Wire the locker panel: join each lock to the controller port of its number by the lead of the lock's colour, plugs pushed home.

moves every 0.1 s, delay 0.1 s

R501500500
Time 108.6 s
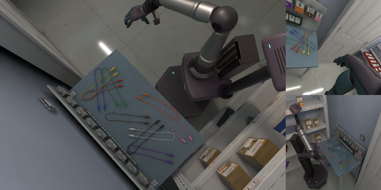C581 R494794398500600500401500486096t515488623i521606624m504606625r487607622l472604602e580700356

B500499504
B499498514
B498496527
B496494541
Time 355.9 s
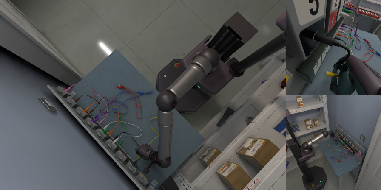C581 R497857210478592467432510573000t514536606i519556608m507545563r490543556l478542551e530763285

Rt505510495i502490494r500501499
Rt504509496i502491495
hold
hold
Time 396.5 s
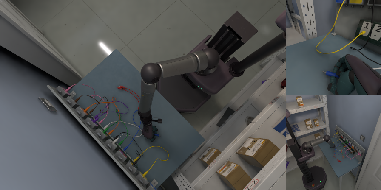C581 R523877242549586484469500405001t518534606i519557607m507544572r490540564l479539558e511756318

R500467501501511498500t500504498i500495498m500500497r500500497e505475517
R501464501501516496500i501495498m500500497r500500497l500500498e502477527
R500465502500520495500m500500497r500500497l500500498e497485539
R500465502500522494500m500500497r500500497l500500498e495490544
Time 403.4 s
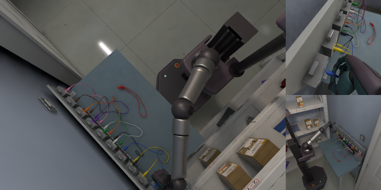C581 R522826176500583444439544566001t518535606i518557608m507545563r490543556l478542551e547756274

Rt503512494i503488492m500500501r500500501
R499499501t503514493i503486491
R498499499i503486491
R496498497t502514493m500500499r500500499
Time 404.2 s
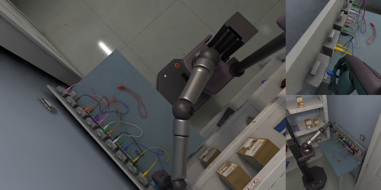C581 R522826175500583445439544566000t517536605i518557608m507545563r490543556l478542551e548758273

R492497493t504525484i506475481
Rt505527481i507473478
hold
Ri507472477
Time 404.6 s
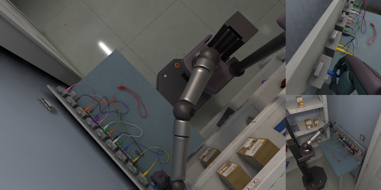C581 R521826174500583445439544566000t515538605i518558608m507545563r490543556l478542551e549760272

hold
hold
R498499501t504517489i504479487
R501499505t501504498i501494498
R504496507t500498500i500501500
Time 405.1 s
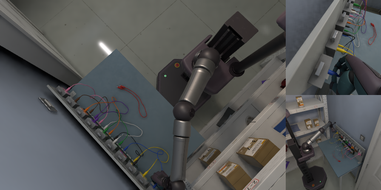C581 R521826174499583444439544566000t515538605i518559608m507545563r490543556l478542551e548759272

R506492509t500497500i499503500
R513486518500500500500t500494500i499506499m500500501r500500501l500500501
R518481532501502501500t500481500i498518498m500499505r500498504l500498504
R512482551503505502500t498479509i497528511m500499506r500499503l500499503
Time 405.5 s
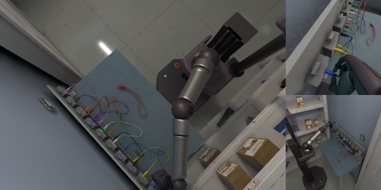C581 R524823178499583444439544566011t515530605i517567608m507544564r490542557l478541552e546752276

R502488568505509503500t499478516i498521516m500500506r500498506l501498505
R488497578506513504500t502483516i499509513m500500506r500500504l501500503
R478503583507515504500t501490510i500502506m500500505r500500504l500500503
R472508584508517504500m500500504r500500502l500500502
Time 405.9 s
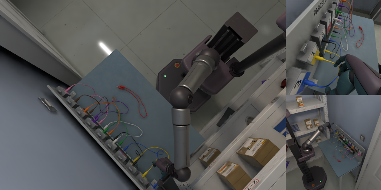C581 R522821199490585449445538575046t516505623i515588624m507544572r490541563l478540557e542738289

R469509584509517504500t499498501r500500502
R469511584509517504500
R469512583509517503500r500500502l501500501
R468514583510518503500r500499501
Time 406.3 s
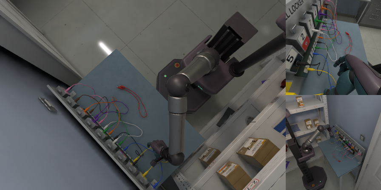C581 R512824225478589460458529586048t515504624i515590625m507544574r490541565l478540558e538730300

R468517582510518503500r500499501
R468519581510518502500
R469522581510517502500
R469523580509517501500
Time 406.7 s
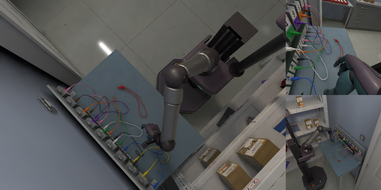C581 R502830250469591474475519595048t515503624i515590625m507544574r490540566l479540559e535727308

R469524580509517501500
R469524580509517501500
R469524579510517500500
R470524579510517500500
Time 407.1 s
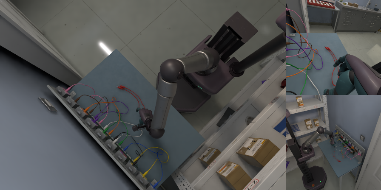C581 R492838275465593489492509599048t515503624i515590625m507544574r490540566l479540559e531728315

R469524579510518499500
R469524580510518499500
R469524580509518498500
R469524580509517498500
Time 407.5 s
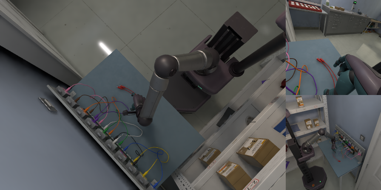C581 R482845300465594505511499599048t515503624i515590625m507544574r490540566l479540559e524732320

R469526579509517498500
R471531574509516498500
R474537566508514498500
R482540549506510498500
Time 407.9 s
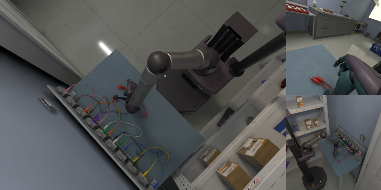C581 R473855323470593520528489595048t515503624i515590625m507544574r490540566l479540559e517740326

R489539531503506499500
R495528516
hold
hold
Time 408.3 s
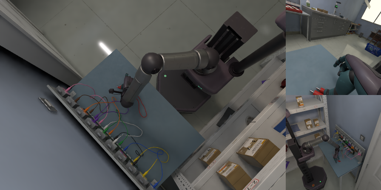C581 R470865331472593524533486593048t515503624i515590625m507544574r490540566l479540559e512749327

hold
hold
R501506500500501500500
R502512500500502500500
R502514501
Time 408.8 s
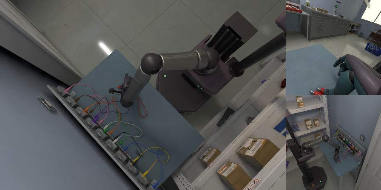C581 R470866331472593524534486593048t515503624i515590625m507544574r490540566l479540559e511750327

R502513504
R503510508
R505508512
R508506517t500501500
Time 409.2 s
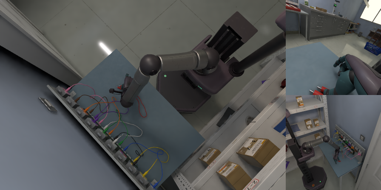C581 R470869332472593524535487593050t516502624i515590625m507544574r490540566l479540559e510752327

R509506520
R511506522t497503500
R512504520t495504500
R512499518t493505500
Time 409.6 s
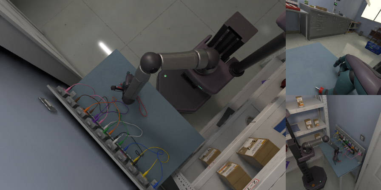C581 R472870337471593522535488593051t520501624i515590625m507544574r490540566l479540559e511750330

R509494513
R506493508t492506500
Rt493505500
R502497502t495503500
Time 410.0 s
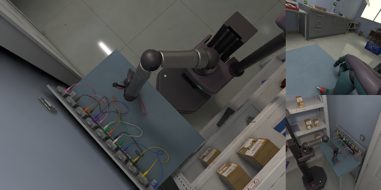C581 R475868341472593523535487593046t514506624i515590625m507544574r490540566l479540559e511748331

Rt500499500
Rt503497500
Rt504497500
hold
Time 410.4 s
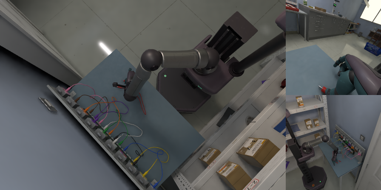C581 R475868341473593524535486593046t513505624i515590625m507544574r490540566l479540559e511748331

hold
hold
hold
hold
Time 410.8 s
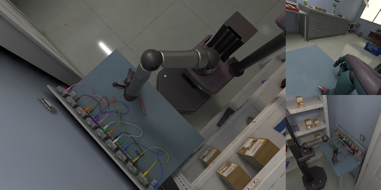C581 R475868341473593524535486593047t515504624i515590625m507544574r490540566l479540559e511748331

hold
hold
hold
R499497494500499502500i500499498
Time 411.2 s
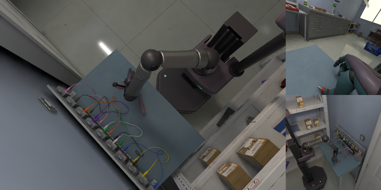C581 R475868341473593524535486593047t515504624i515590625m507544574r490540566l479540559e511748331

R497495488499498504500t501506494i501490485
R494493479498497507500t501511486i501489483
R493494474497496509500t501510484i501490486
R491496469497495510500t501509488i501491495
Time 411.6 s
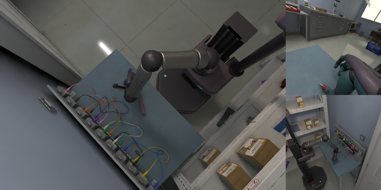C581 R473867337468592523533489594032t516513615i516578610m507544574r490540566l479540559e513746328

R491499466497495511500t501510495i501490499
R491501468497495511500t501510498i502488500
R492504471496496510500t501510499i501495500
R493505477497496508500i501496500
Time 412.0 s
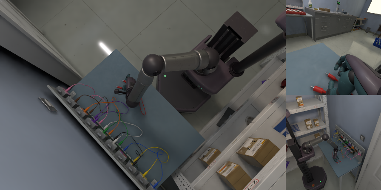C581 R470866327457588518530495595015t517525607i518566608m507544574r490540566l479540559e514747322

R495506482497497506500t500504500i500498500
R497504488t499499499i501491497m500500499r500500499
Rt500497500i500499500m499500500r499500500
Rt501504498i501495498
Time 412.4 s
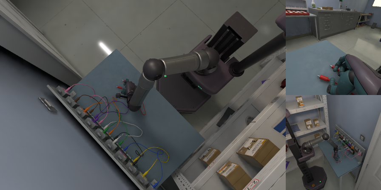C581 R468868321451586514527500596008t517529606i518560606m507544574r490540566l479540559e514748320

R501500500500500501500t502515494i502489494m500500497r500500497l500500498
Rt500502500i499500500m500499500r501500500l500499500
Rt500497502i499507503m500500501r500500501l500499501
Rt499493504r500500502
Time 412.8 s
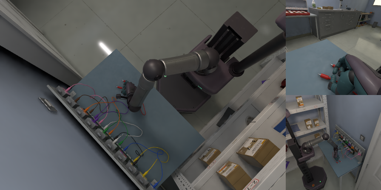C581 R468868320450586514527500596000t518536604i519556605m506543573r490540565l479539558e514749319

R499501501
R492508503
R485517505
R484523505
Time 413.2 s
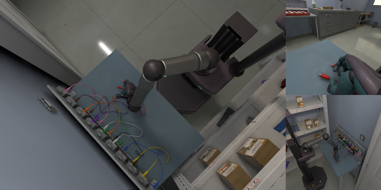C581 R467869321450586514527500596008t517531607i518564608m506544574r490540566l479539560e513751319

R488524504
R494517502
R498510501
hold
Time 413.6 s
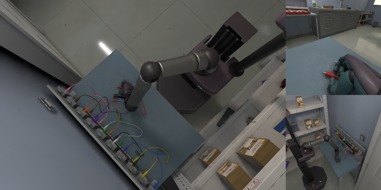C581 R463876322450586514527500596008t517531607i518564608m506544574r490540566l479539560e511757319

hold
hold
hold
Rt500505500i500495500
R501500501
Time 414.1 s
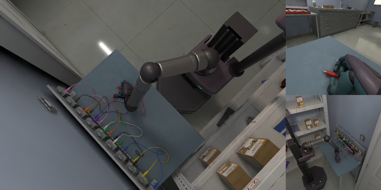C581 R463877322450586514527500596008t517531607i518563608m506544574r490540566l479539560e511757319

Ri500495500
R501501501t500501500i501495500
Rt500500498i501497498
R501499500t501505496i502492495m500500498r500500498l501501498
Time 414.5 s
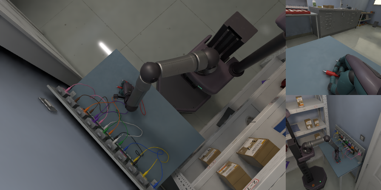C581 R463877322450586514527500596002t518534607i518559609m506544574r490540566l479539560e511757319

R501487499t501511494i502488493m500500497r500500497
R502471498499498500500t501510496i502490495m500500497l501500497
R505450494497493500500t501506498i501494498m500500497r500500497l501500497
R510436488495487500500t500504498i500496498m500500497r500500497
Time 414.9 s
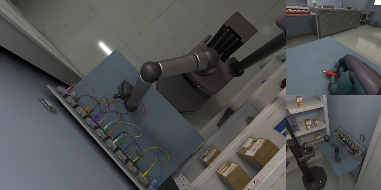C581 R463872321450586513526500597001t518535606i520557607m506544571r490540563l479539557e513751320

R520434475493481501500m500500497r500500497l500500498
R531441461492477500500m500500497r500500497l500500498
R540456447492475500500m500500497l500500498
R546469439492474499500t501506498i501494497m500500497r500501497l500501498
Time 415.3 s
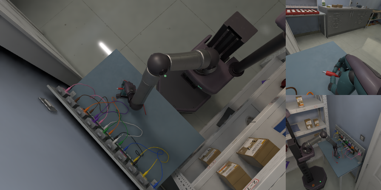C581 R469853313449586497506508600001t517535606i518557608m506544567r490540560l479539554e524732323

R549480434492475499500t501504498i501495497m500500497l500501498
R551485432492475498500
R552489431492475497500m500501498r499501499l500501499
R552492431492475497500l500501499
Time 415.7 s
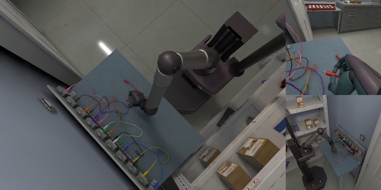C581 R484847291454585476480516597001t518534606i519557607m506544564r490541557l479540552e532724320

R551495431492475496500
R551497430492476496500r500501499
R550499429492476495500
R546500428493476495500
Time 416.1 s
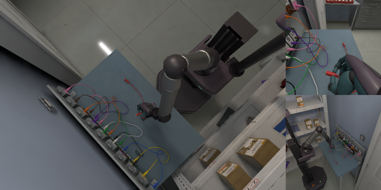C581 R500845269466584459456525586001t518534606i519557607m506545563r490542556l478541551e536723314

R532502425494478495500
R513504422495481495500t500505498i501494498r500501499
R486507425496487497500
R464510430497492498500t500506497i501494497
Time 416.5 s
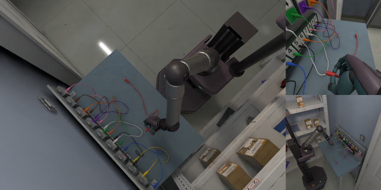C581 R510846245481583448440532573001t518534606i518557608m506545563r490542556l478541551e535729307

R450515437t501508497i502492496
R446520444t501509496i502491495
R452523456t501510495i502490494
R463523468t501512495i501489494
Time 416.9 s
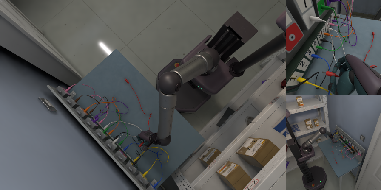C581 R496851224485582445437534569001t517535606i519557608m506545563r490543556l478541551e528743299

R476517482t502513494i502488493
hold
Rt501511494i502489494
Rt501507497i502493497
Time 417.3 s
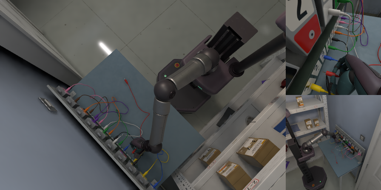C581 R489856218485582445437534569001t517535606i518557608m506545563r490543556l478541551e526750296

Rt501506497i501494497
R500500501
hold
hold
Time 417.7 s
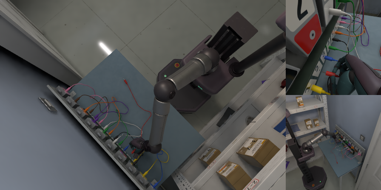C581 R488856217484582445437534569001t517535606i518557608m506545563r490543556l478541551e526750295

hold
R500500502
hold
hold
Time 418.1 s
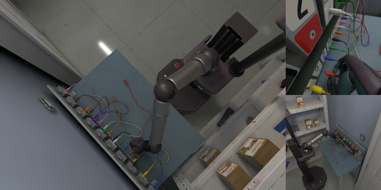C581 R488856217484582445436534569001t517535606i518557608m506545563r490543556l478541551e526750295

hold
hold
hold
hold
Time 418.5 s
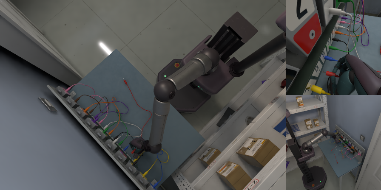C581 R488857218484582445436534569001t517535606i518557608m506545563r490543556l478541551e526750295

hold
hold
R500498500500503500500
R499497498500505500500
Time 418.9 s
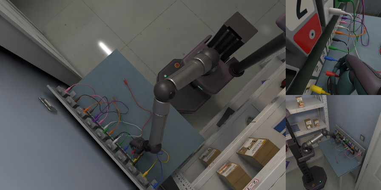C581 R488857218484582445437534569001t517535606i518557608m506545563r490543556l478541551e526750295

R497497496500505500500
R496498495
R495499496
R495499496
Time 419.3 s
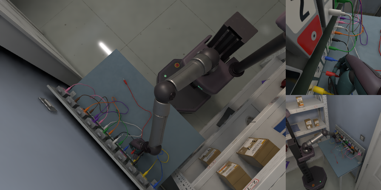C581 R487856216482582446440534572001t517535606i518557608m506545563r490543556l478541551e527751294

R494499496
R495499495
Rt501507497i502493496
R497498498t501508497i502492496
